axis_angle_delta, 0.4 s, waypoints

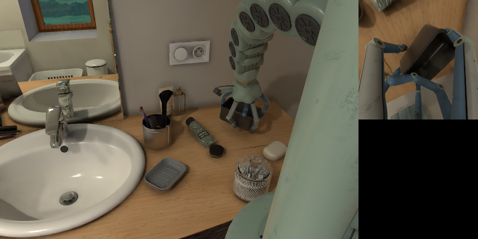R 633 -183 933, 32 -27 -91, 33 -87 37, 81, tips 0 -53 191, 89 -29 192, -23 -32 116, -28 39 196, -46 -15 196. Camera -141 237 1488, 81 -18 -56, -22 -98 0

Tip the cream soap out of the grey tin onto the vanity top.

position: 0.3 -0.1 -3.4; rotation: -0.57 0.47 0.68 5.2; gripper: 6.7; thumb: 0.0 -0.1 0.1; index: -2.0 0.6 0.4; middle: 0.0 0.0 0.0; ring: 0.7 -0.8 -0.1; little: 1.1 0.4 -0.1
